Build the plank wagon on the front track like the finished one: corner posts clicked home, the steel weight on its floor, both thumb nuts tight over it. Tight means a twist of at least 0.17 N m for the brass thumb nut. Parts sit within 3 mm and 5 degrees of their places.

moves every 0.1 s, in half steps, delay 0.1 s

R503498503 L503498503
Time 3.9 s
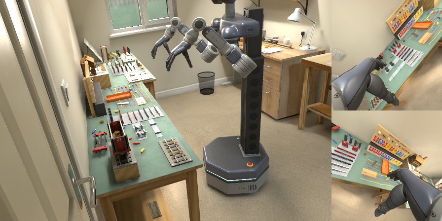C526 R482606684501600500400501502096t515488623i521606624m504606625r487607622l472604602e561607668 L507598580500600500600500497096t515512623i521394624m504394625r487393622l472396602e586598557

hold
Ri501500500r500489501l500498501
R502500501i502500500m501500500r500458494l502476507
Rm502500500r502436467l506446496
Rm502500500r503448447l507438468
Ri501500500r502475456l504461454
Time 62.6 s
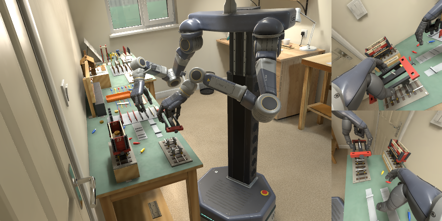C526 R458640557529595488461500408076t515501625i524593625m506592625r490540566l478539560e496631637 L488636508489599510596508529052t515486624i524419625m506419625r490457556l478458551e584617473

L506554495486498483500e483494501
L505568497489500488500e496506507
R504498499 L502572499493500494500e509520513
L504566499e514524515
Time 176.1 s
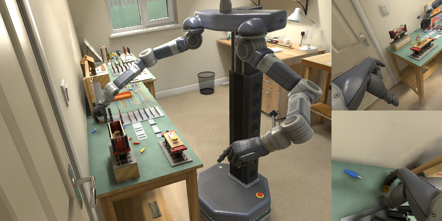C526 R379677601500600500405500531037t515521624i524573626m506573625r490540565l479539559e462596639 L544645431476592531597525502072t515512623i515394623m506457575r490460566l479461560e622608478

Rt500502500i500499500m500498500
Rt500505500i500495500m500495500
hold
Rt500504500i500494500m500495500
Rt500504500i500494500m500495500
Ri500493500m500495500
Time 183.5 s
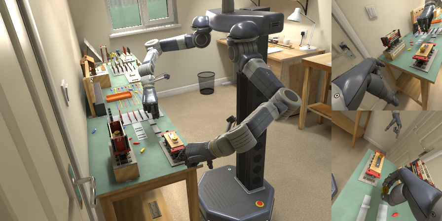C526 R469646541500600500509500400017t514530624i523562626m506561625r490543556l478541551e472583643 L508645436485592536594525477072t515512623i515394623m506457575r490460566l479461560e595608461

hold
hold
hold
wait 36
R504480499
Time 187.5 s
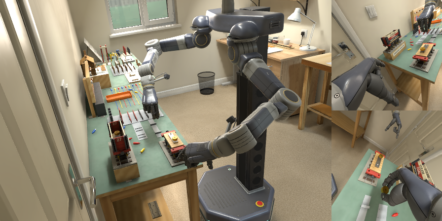C526 R469646541500600500509500400017t514530624i523562626m506561625r490543556l478541551e472583643 L508645436485592536594525477072t515512623i515394623m506457575r490460566l479461560e595608461

R509464492
R520468477
R532480457
R544496436e487484431
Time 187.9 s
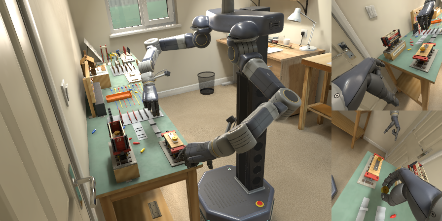C526 R471641538500600500509500400016t514530624i523562626m506561625r490543556l478541551e471580641 L508645436485592536594525477072t515512623i515394623m506457575r490460566l479461560e595608461

R551508421
R553514422
R550520429
R538534451e505514441
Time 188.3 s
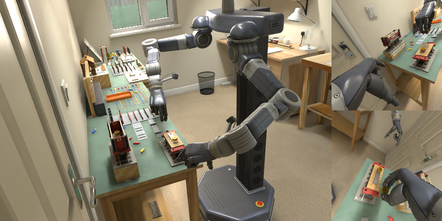C526 R481642522500600500509500400016t514530624i523562626m506561625r490543556l478541551e469579624 L508645436485592536594525477072t515512623i515394623m506457575r490460566l479461560e595608461

R524546470e507518456
R512544489
R504534499
R501518502
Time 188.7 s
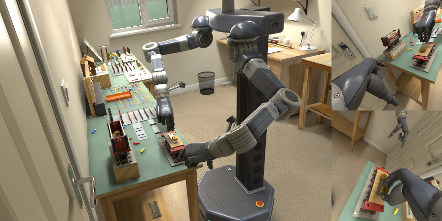C526 R487651513500600500509501400016t514530624i523562626m506561625r490543556l478541551e470583614 L508645436485592536594525477072t515512623i515394623m506457575r490460566l479461560e595608461

hold
hold
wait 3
R501496504
hold
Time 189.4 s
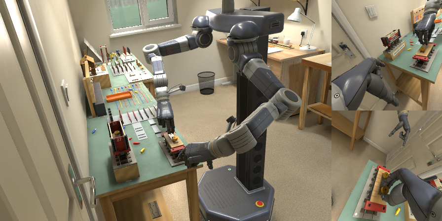C526 R487653513500600500509500400016t514530624i523562626m506561625r490543556l478541551e471584614 L508645436485592536594525477072t515512623i515394623m506457575r490460566l479461560e595608461

hold
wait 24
Rt502512497
hold
hold
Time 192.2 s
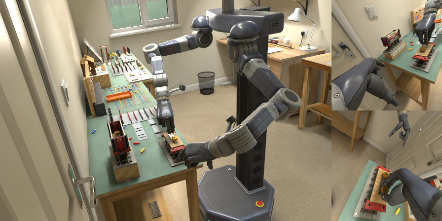C526 R487653514500600500509500400017t515530624i524562626m506561625r490543556l478541551e471584615 L508645436485592536594525477072t515512623i515394623m506457575r490460566l479461560e595608461

hold
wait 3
R502504501
R502510501
R502512501
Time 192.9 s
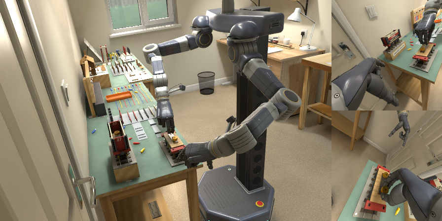C526 R487654513500600500509500400017t515530624i524562626m506561625r490543556l478541551e471584614 L508645436485592536594525477072t515512623i515394623m506457575r490460566l479461560e595608461

R501512502
hold
hold
hold
